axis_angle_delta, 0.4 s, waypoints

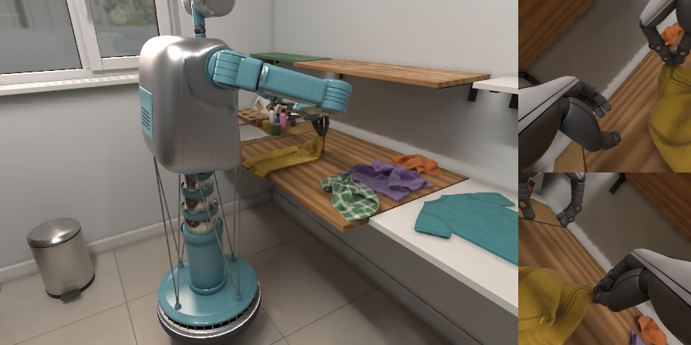R 553 -74 901, 32 10 -94, 90 28 33, 0, tips 15 38 124, 21 50 125, 5 48 125. L 556 88 919, 32 -10 -94, -90 28 -34, 38, tips 14 -20 123, 22 -73 126, 4 -72 125. Base. Camera -348 -1116 1328, 45 79 -41, 87 -50 -2

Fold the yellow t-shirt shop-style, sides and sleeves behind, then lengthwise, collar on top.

right position: 2.7 0.0 -1.7; rotation: -0.29 0.96 0.00 4.4; thumb: 0.5 3.8 -2.1; index: -0.4 -2.6 -1.5; middle: 0.0 -1.3 -0.8
left position: 2.7 1.0 -0.4; rotation: 0.28 0.96 0.01 4.5; gripper: 3.7; thumb: 0.1 -0.1 0.1; index: -0.1 0.1 0.0; middle: 0.0 0.0 0.0
base: 0.0 -0.1 0.0
